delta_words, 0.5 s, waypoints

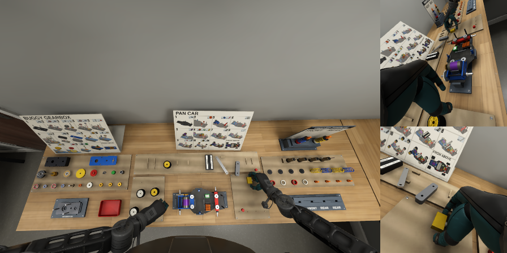R 362 872 -7, -24 97 0, -1 0 100, 29, tips 15 15 124, 15 76 125, 6 43 74, -10 40 66. L -144 776 -136, -1 100 0, -81 -1 -58, 17, tips 15 -24 124, 15 -70 125, 6 -43 74, -10 -40 66. Base. Head 0 69. Camera 887, 0 93 36, 100 0 0

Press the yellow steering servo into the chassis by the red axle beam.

R right 0 close 12t501508500i500491500m500500500r500500500 L right 0 tipaway 0 open 1t500500500i500501500m500500500r500499499 E499500
